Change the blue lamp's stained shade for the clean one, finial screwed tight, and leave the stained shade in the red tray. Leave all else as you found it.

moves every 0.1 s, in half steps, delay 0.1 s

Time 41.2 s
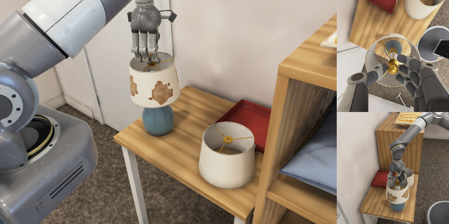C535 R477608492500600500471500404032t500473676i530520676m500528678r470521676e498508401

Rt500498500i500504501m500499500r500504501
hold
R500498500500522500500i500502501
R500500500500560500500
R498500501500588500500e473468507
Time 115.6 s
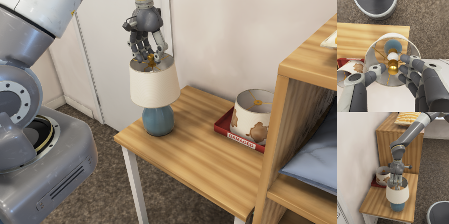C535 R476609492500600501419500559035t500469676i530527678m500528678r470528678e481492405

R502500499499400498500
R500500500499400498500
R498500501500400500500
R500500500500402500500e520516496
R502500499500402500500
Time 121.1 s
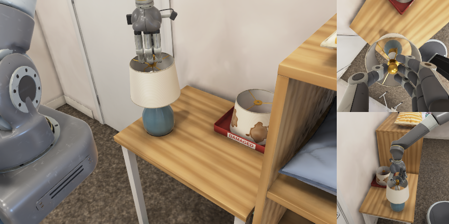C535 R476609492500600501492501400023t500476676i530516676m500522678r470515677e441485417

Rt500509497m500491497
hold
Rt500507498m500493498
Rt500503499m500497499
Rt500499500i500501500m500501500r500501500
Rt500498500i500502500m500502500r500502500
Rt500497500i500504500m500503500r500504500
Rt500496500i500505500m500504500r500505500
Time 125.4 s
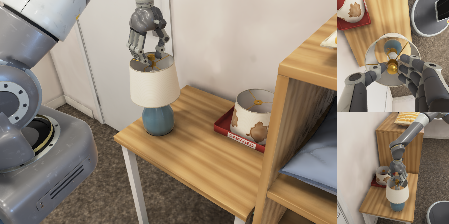C535 R477609492500600500423500436035t500470676i530527678m500528678r470528678e484494404

R504500500501424502500e555550486
R503500501500468500500
hold
R496500500500500500500
hold
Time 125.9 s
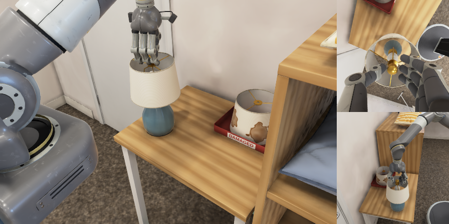C535 R477609492500600500467500406035t500470676i530527678m500528678r470528678e494503402

hold
hold
Rt500505500i500496500m500496500r500496500
hold
Rt500505500m500496500r500496500
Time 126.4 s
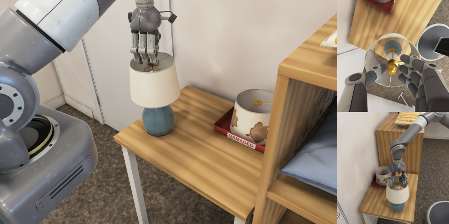C535 R477609492500600500467500406033t500471676i530527678m500527678r470527678e494503402

Rt500501500i500496500m500496500r500496500
Rt500499500m500496500r500496500
Rt500499500i500496501m500496501r500496501
Rt500506499i500499500m500499500r500499500
Rt500514495i500497498m500497498r500497498
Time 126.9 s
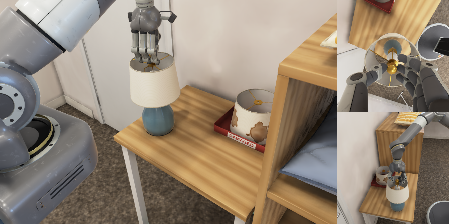C535 R477608491500600500467500406026t500473676i530520678m500521678r470521678e494502402

Rt500520493i500494497m500493497r500493497
Ri500494498m500491497
R498500496500510500500t500517494i500495499m500488497r500494499
R499500498500546500500i500496499m500485496r500496499e499498498
R499500498500580500500
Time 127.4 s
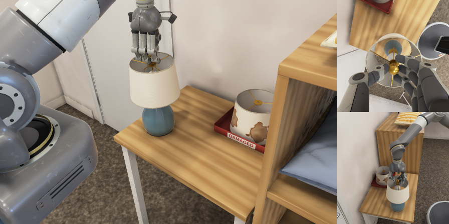C535 R477609492500600500453500412022t500479675i530513675m500524678r470512675e493502402

R499500498500596500500t500514495i500499500r500499500
R498500496500598500500t500512496i500501501m500486496r500501500e491488499
R497500497500598500500t500511496m500487496r500502501
R497500497500598500500t500510497i500502501m500488497
R497500497500600500500t500509497r500502501e489488500
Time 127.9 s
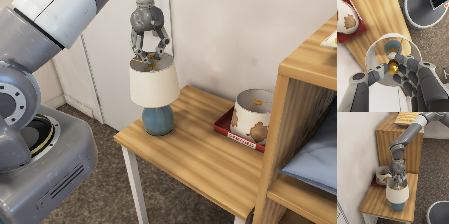C535 R477609492500600500403500474022t500478675i530513676m500524678r470513676e491500402

R497500497500600500500t500508497i500502500m500489497
R497500499500598500500r500502500
R497500499500598500500t500508497i500502500m500490497e486488504
R499500498500598500500
R500500500500598500500t500509497i500500501m500489497
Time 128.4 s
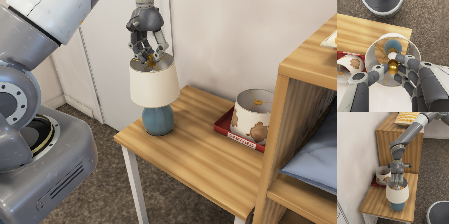C535 R477609491500600500428500570023t500478675i530516676m500524678r470515676e487496403

R500500500500598500500t500510496i500499500m500488496r500499500
R500500500500600500500t500511496i500498500e486490504
R500500500500602500500m500487496
R502498499500602500500t500510497
R502498499500602500500
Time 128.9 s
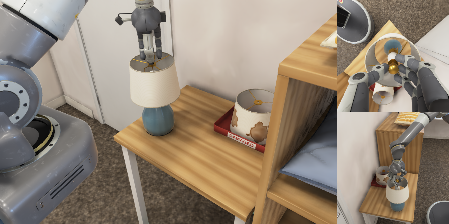C535 R476609491500600500516500599022t500478675i530514676m500524678r470514676e482493405

R503500501500602500500e481490506
R502500499500602500500t500508497i500501500m500489497
R504498498500602500500m500490497r500501500
R504500498500602500500t500507497
R504500498500602500500t500507498m500489497r500501501e481490506
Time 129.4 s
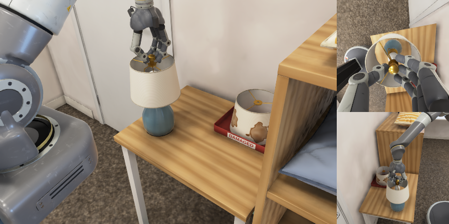C535 R476609492500600500586500551023t500478676i530515676m500524678r470515676e476490406

R504500498500602500500
R503500497500602500500t500508497m500488496
R501500497500602500500
R501500497500602500500e476492506
R501500497500602500500i500501500m500490497
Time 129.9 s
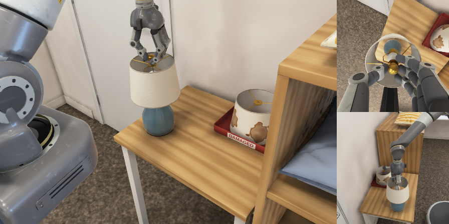C535 R476609492500600500586500448023t500477676i530515676m500523678r470515677e468486409

R500500496500602500500
R500500496500602500500
R499500498500602500500e475494508
R501500497498604501500
R500500496498602501500t500510497i500499500m500489497r500499499
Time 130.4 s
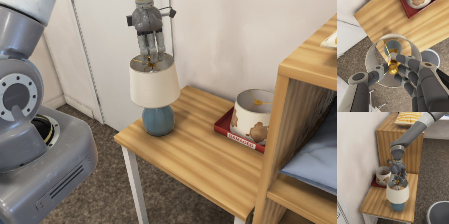C535 R477609492500600500504500400023t500477676i530516676m500523678r470515677e461485411

R498498496500578500500
R498498496500538500500
hold
hold
Rt500509497r500501500
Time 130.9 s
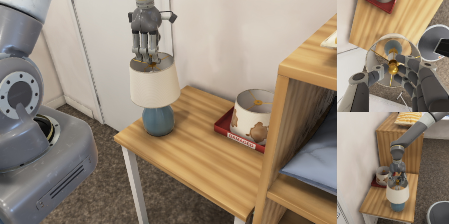C535 R477609492500600500468500405023t500477676i530515676m500523678r470514676e457484412

Rt500504498m500495498
Rt500501500m500500501r500499500
Rt500499500i500502500m500502500r500501500
Rt500498500i500503500m500503500r500503500
Rt500497499i500505500m500504499r500505500
Rt500495500i500509501m500505500r500509501
Rt500495499i500509501m500503499r500509501
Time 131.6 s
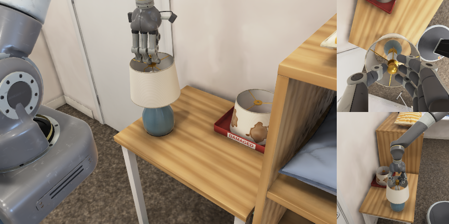C535 R477609492500600500469500405032t500472676i530520677m500527678r470520676e457484412

Rt500497500m500501500r500507502
Rt500499500i500504501r500505501
hold
R500500500500478500500
R500500500500438500500
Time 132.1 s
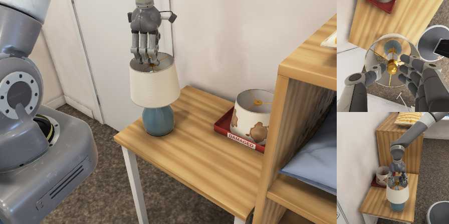C535 R476609492500600500476500403036t500469676i530527678m500528678r470528678e458484412

R502500499500412500500e530506489
R500500500500402500500
R500500500500402500500
R500500500500402500500
R500500500500402500500e533506490
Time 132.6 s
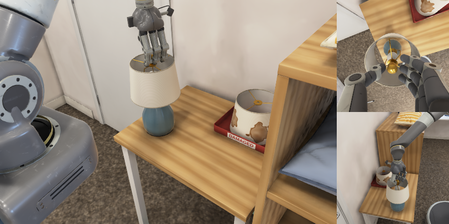C535 R477609492500600500553500415036t500469676i530527678m500528678r470528678e464485410

R500500500500402500500
R502500499500402500500
R500500500500404500500
R498500501500404500500
R499500498500402500500e531514491
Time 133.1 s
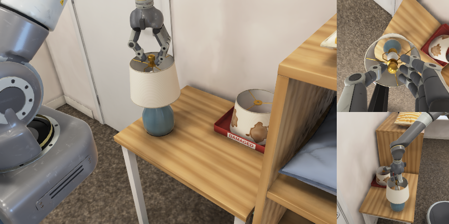C535 R477609492500600500600500502036t500469676i530527678m500528678r470528678e472488408

R499500498500402500500
R502500499500404500500
R500500500500402500500
R500500500498402501500
R500500500498424501500
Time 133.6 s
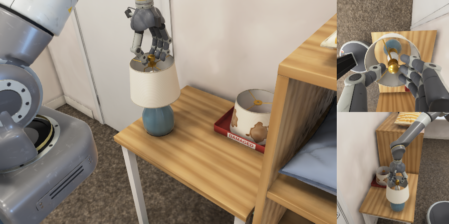C535 R476609492500600500565500576036t500469676i530527678m500528678r470528678e478490406

R500500500500464500500
R500500500
hold
hold
Rt500505500i500496500m500494500r500496500
hold
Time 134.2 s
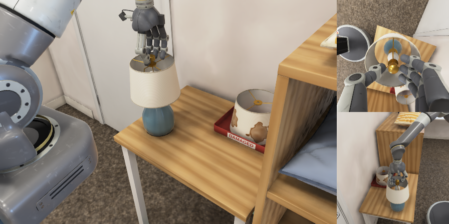C535 R477609492500600500544500590036t500469676i530527678m500528678r470528678e480491405

Rt500505500i500495500m500494500r500496500
Rt500505499i500495500m500499499r500496500
Rt500505500i500496500m500500499r500496500
Ri500497500r500496500
Rt500506498i500498499m500494499r500499499
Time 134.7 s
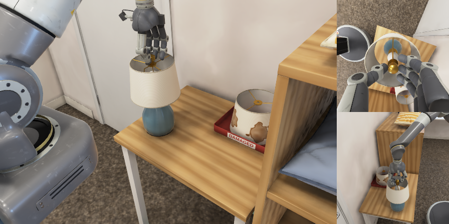C535 R477609492500600500544500590026t500476676i530521678m500525678r470522678e480491405

Rt500512495i500495498m500490497r500496498
Rt500516493i500493497m500487496r500494497
Rr500495498
R501498502500522500500t500516494i500496499m500486496r500496499e502500499
R501498502500562500500
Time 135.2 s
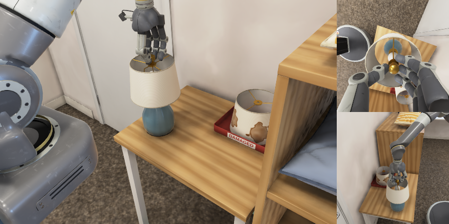C535 R476609491500600500544500590022t500479675i530514675m500524678r470515675e480491405

R503498501500588500500r500498500
R503498501500598500500t500514494
R503498501500600500500t500513495r500500501e478490505
R503498501500598500500t500512496i500501501m500487497r500501501
R504498498500592500500t500511496r500502501
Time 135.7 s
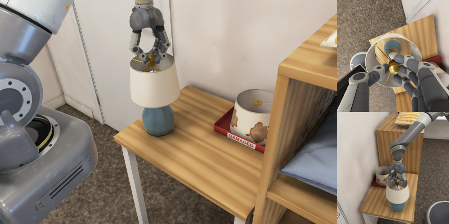C535 R476609492500600500594500534022t500479675i530512675m500525678r470513675e475489407

R504498498500580500500t500510497i500502501m500488497
R504500498500572500500t500509497
R504500498500570500500t500508497i500502500m500489497r500502500e488494503
R504500498500570500500t500508497m500490497
R502500499500570500500t500507497i500502500
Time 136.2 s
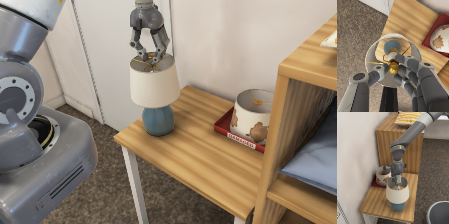C535 R476609492500600500589500454022t500478676i530514676m500524679r470516676e469487409

R504500498500570500500t500508497
R504500498500570500500t500509496i500500501
R504498500500554500500t500510496i500499500m500490497
R503500501500526500500t500510496r500499500
Rt500510497i500498499
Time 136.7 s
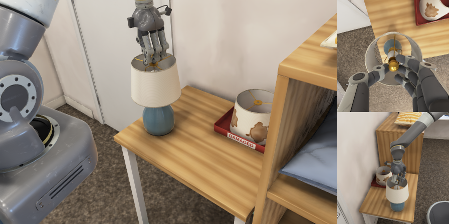C535 R476609492500600500552500415019t500479675i530515677m500522678r470516676e464485410

Rm500490497
Ri500499500
Rt500504499m500495499
R504500498t500500499i500501500m500499500
Rt500498500i500502500m500501500r500502500
Rt500497500i500504500m500503500r500504500
Rt500497499i500505500m500504499r500505500
Rt500493500i500511501m500508500r500509501
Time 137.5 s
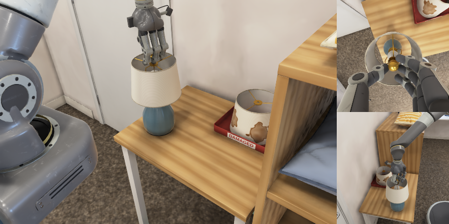C535 R476609492500600500550500413025t500476675i530517676m500524678r470518676e464485410

Rt500489500i500513502m500508500r500512502
Rt500489500i500511501r500510501
Rt500493500i500507501r500507501
Rt500498501
R499484498502500499500
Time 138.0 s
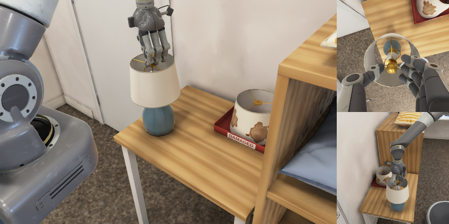C535 R477609491500600500550500413045t500464675i530530678m500532678r470530677e464485410

R498458494504500498500t500501500
R495446483512500497500i500501500e491454454
R488456462523500492500e484434426
R481464441528500490500
R474464424529500492500r500501500
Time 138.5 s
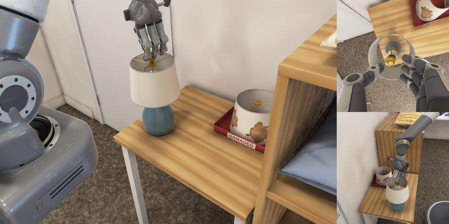C535 R476600488503599509550507414045t500465676i530532678m500533678r470532678e461475400

R472466418527500493500
R476470419527500491500
R475474421528500490500
R474474424528500490500
R477478431525500492500
